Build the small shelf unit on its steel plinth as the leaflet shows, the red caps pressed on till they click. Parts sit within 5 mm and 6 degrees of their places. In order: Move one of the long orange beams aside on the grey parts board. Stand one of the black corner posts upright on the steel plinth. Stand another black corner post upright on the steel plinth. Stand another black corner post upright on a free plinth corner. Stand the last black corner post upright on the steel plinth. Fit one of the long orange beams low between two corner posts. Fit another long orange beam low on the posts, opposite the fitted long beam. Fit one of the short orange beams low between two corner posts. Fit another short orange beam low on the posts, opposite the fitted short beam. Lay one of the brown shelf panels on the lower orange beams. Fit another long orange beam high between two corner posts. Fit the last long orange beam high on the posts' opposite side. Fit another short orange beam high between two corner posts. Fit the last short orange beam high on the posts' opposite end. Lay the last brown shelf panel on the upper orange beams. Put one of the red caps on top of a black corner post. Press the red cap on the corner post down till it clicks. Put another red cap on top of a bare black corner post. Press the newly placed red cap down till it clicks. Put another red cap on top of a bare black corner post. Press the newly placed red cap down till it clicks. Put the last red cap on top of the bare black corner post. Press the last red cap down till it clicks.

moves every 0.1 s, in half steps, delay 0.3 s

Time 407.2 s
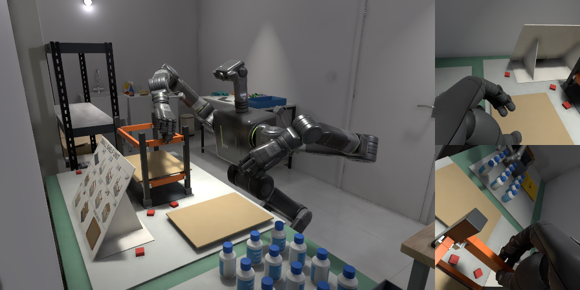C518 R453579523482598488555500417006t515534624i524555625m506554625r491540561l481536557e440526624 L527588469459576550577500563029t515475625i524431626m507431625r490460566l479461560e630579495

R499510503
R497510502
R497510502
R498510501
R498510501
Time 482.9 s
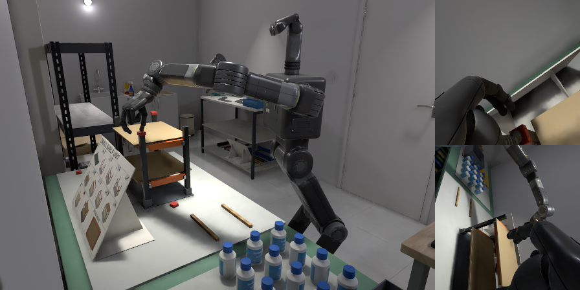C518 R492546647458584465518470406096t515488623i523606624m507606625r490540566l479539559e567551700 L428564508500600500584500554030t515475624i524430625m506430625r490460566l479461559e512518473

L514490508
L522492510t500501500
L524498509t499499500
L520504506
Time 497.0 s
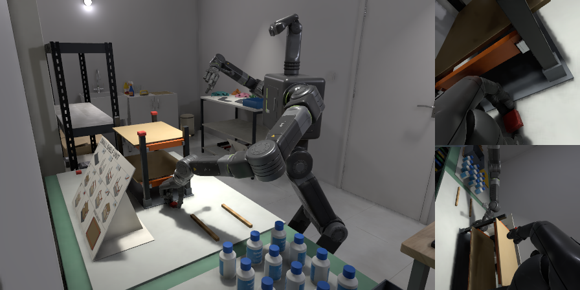C518 R492546647458584465518470406096t515488623i523606624m507606625r490540566l479539559e567551700 L460642511498600501573503432039t515480624i524426625m506426625r490460566l479461560e537573448

Lt500495500i500505500m501504500
L501500497
Lt500495500m500504500
Lt500496500i500505500m500504500
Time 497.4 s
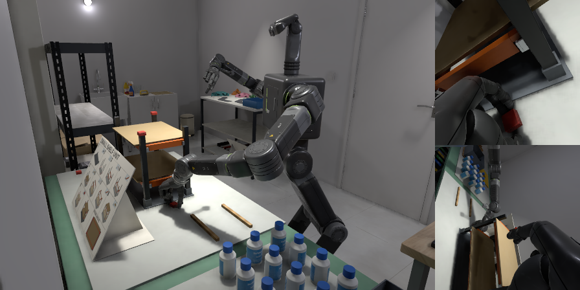C518 R492546647458584465518470406096t515488623i523606624m507606625r490540566l479539559e567551700 L460642511499600500573501432039t515480624i524426625m506426625r490460566l479461560e537573449

Lt500496500m500504500
Lt500496500i500505500m500504500
Lt500495500i500505500m500504500
L500502500t499500500i500505500m500504500
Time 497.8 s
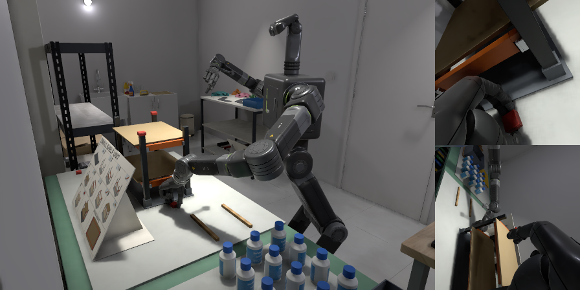C518 R492546647458584465518470406096t515488623i523606624m507606625r490540566l479539559e567551700 L460642511499600500573501432029t515475624i524432625m506431625r490460566l479461560e537573449

Lt500495499i500501500m500501500
Lt501487496i499504498m500503498r500499498l500500498
L501502497t502479494i499507497m499506497r500500497
Lt502479494i499509497m499508497l501500497
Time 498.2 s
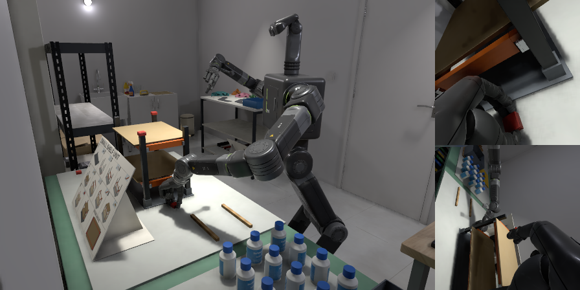C518 R492546647458584465518470406096t515488623i523606624m507606625r490540566l479539559e567551700 L460642511499600500573501432023t515474625i524436626m507435625r490460566l479461560e537573449

Lt502480494i498510497m499509497r500500497
Li498510497r500500497l501499497
hold
Lr500500497l500500498
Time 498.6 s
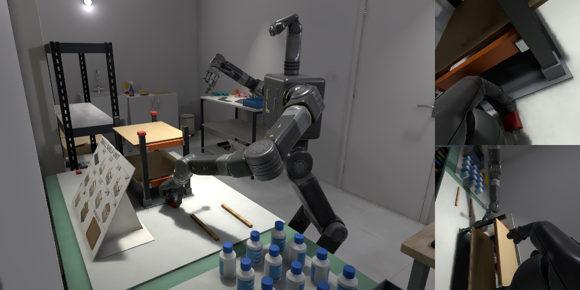C518 R492546647458584465518470406096t515488623i523606624m507606625r490540566l479539559e567551700 L460642511499600500573501432021t515472624i524436625m506435625r490460563l479461558e536573449

Ll500500498
hold
Lr500499498l500499498
Lr500499498l501502501
Ll501502501
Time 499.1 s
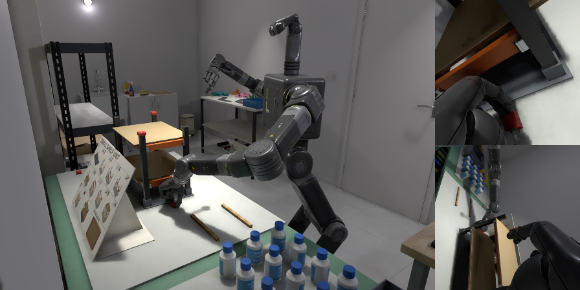C518 R492546647458584465518470406096t515488623i523606624m507606625r490540566l479539559e567551700 L460642511499600500573501432021t515471624i523436625m506435625r490460559l479460554e536573449

hold
Ll501501501
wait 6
L501492497
L502482496
L507466489
L511454479
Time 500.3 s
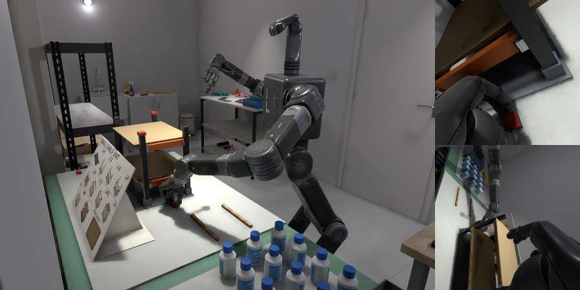C518 R492546647458584465518470406096t515488623i523606624m507606625r490540566l479539559e567551700 L460642511499600500573500432021t515471624i523436625m506435625r490459557l479462554e536573449

L515446475
L515448475
L510466482
hold
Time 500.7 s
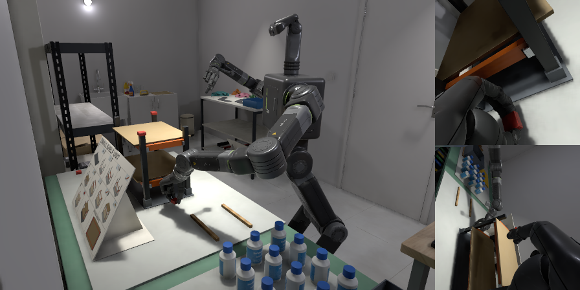C518 R491546647458584465518470406096t515488623i523606624m507606625r490540566l479539559e567551700 L461635509499600500573501432021t515471624i523436625m506435625r490459557l479462554e538571446

hold
L500500500
hold
L506476499501502502500
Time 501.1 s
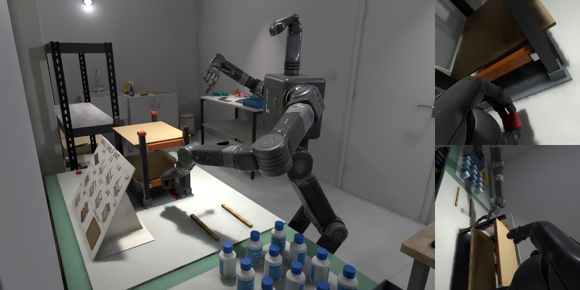C518 R492546647458584465518470406096t515488623i523606624m507606625r490540566l479539559e567551700 L463629506499600500573501432021t515471624i523436625m506435625r490459557l479462554e541567443

L516436495503506505500
L523402496504510507500e525456471
L530388496504510507500e526450470
L532388499506512506500
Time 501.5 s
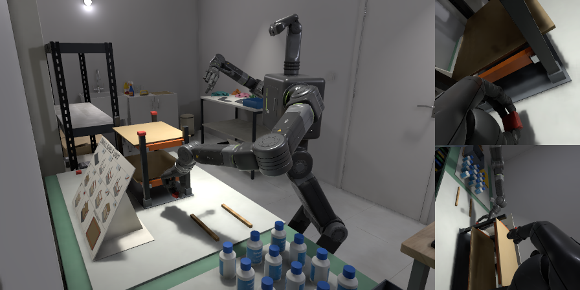C518 R491546647458584465518470406096t515488623i523606624m507606625r490540566l479539559e567551700 L463627506499600501573502431021t515471624i523436625m506435625r490459557l479462554e541567442

L532388502506512506500
L532386506504514507500
L532386511504514507500
L529388517503514505500
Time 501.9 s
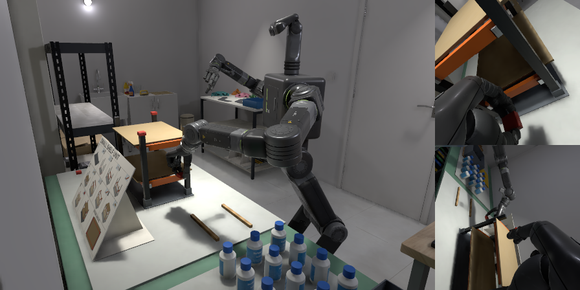C518 R492546647458584465518470406096t515488623i523606624m507606625r490540566l479539559e567551700 L469605506493600504567508426021t515471624i523436625m506435625r490459557l479462554e547558437

L526390524502514503500e493460497
L521394539502514503500
L513400553501514502500
L498418571498510497500
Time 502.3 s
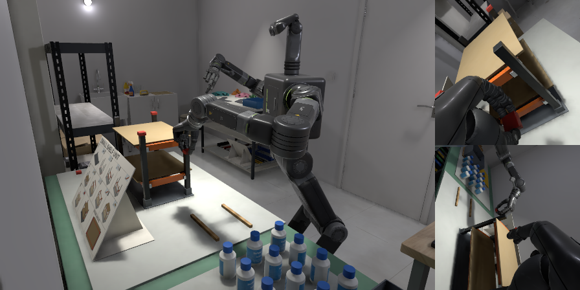C518 R492546647458584465518470406096t515488623i523606624m507606625r490540566l479539559e567551700 L475582509489599507559512420021t515471624i523436625m506435625r490459557l479462554e550551434

L480440587494506490500
L470470586490500487500
L471492564489494486500
L477506539491492489500
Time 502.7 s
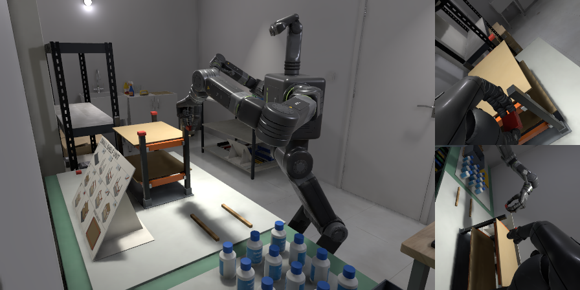C518 R492545647458584465518470406096t515488623i523606624m507606625r490540566l479539559e567551700 L477563521490599508552512416021t515471624i523436625m506435625r490459557l479462554e541544437

L483514526496494493500
L490512515498498497500
L496508505
L498502501
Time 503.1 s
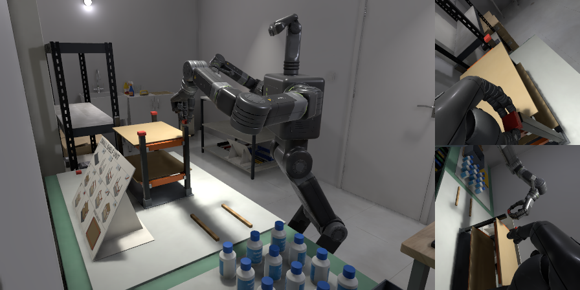C518 R491546647458584465518470406096t515488623i523606624m507606625r490540566l479539559e567551700 L472562534499600500556501417021t515471624i523436625m506435625r490459557l479462554e525539450

hold
L502498499
hold
hold
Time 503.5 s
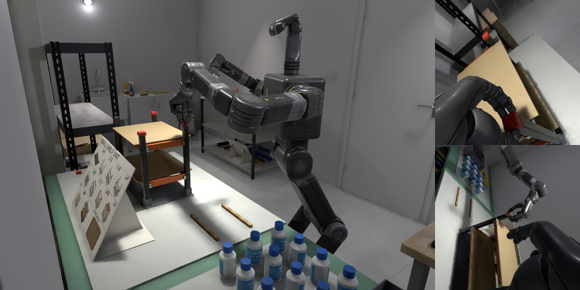C518 R492546647458584465518470406096t515488623i523606624m507606625r490540566l479539559e567551700 L470564535500600500556500417021t515471624i523436625m506435625r490459557l479462554e523539452

hold
L502496496
hold
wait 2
L501500502490500503500
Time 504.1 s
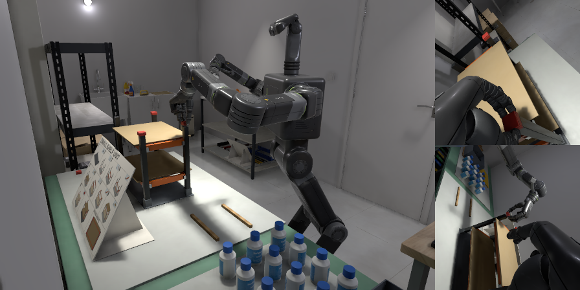C518 R492546647458584465518470406096t515488623i523606624m507606625r490540566l479539559e567551700 L471563535500600500556500417021t515471624i523436625m506435625r490459557l479462554e523539452

L502502508478500506500
L503502512472500508500e476462531
L503502512474500507500
L503504505483500503500
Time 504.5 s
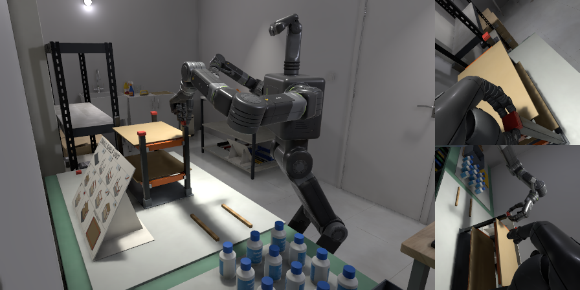C518 R492546647458584465518470406096t515488623i523606624m507606625r490540566l479539559e567551700 L471563535499600498556499417021t515471624i523436625m506435625r490459557l479462554e523539452

L502508499
L499508491
L500504488
hold
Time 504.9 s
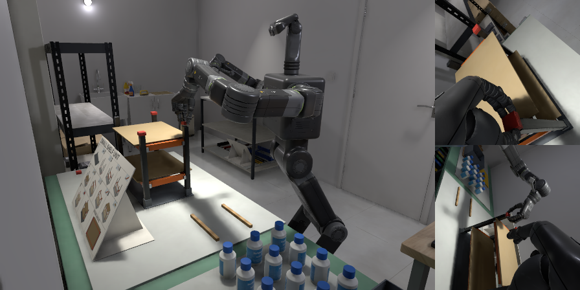C518 R491546647458584465518470406096t515488623i523606624m507606625r490540566l479539559e567551700 L471564537495598481556487418021t515471624i523436625m506435625r490459557l479462554e519533458

L500498496503500501500
L500500496509500499500
L500502493519500496500
L501506490525500494500
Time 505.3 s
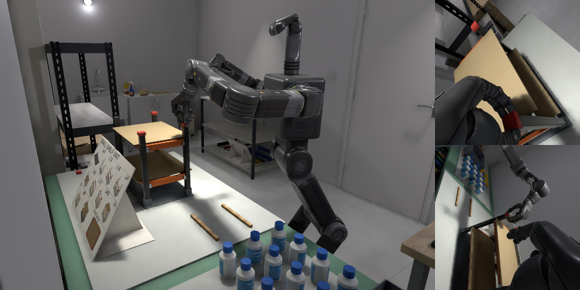C518 R492546647458584465518470406096t515488623i523606624m507606625r490540566l479539559e567551700 L471565536495598481556486418021t515471624i523436625m506435625r490459557l479462554e519533457

L498506489526500493500
L500506493519500496500
hold
hold
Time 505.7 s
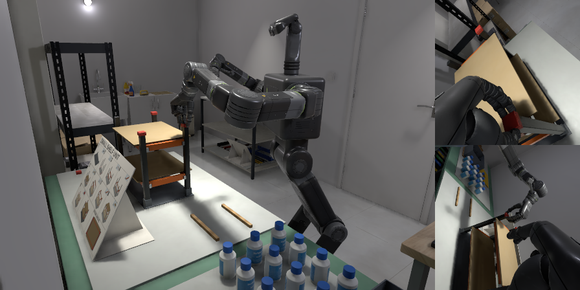C518 R492546647458584465518470406096t515488623i523606624m507606625r490540566l479539559e567551700 L471566536498600491556494417021t515471624i523436625m506435625r490459557l479462554e522537454

L500498500
hold
Lt501485496i499508498m500506498l499500500
Lt500495499i500503499m500502499l499500500
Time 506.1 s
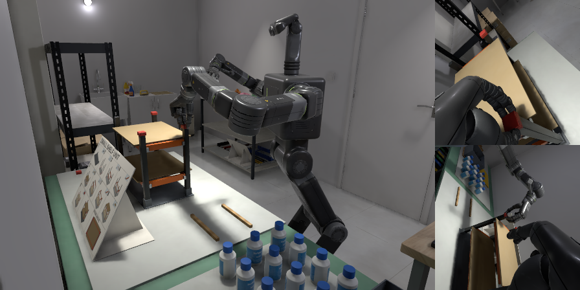C518 R492546647458584465518470406096t515488623i523606624m507606625r490540566l479539559e567551700 L471567535499600499556500417021t515471624i523436625m506435625r490459557l479462554e523540452

Lt500501500i500499500m500499500l501500500
L502500499t500501500i500499500m500499500l501500500
Lt500501500i500498500m500498500
Lt500502500i500498500m500498500
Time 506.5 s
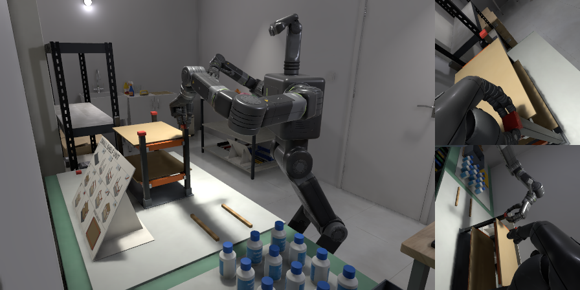C518 R492546647458584465518470406096t515488623i523606624m507606625r490540566l479539559e567551700 L470567535499600499556500417022t515472624i523436625m506435625r490459557l478462554e523540452

Lt500503500i500497500m500497500
Li500497500r500500501l500500501
Lr500501504l500499503
Lm500499500
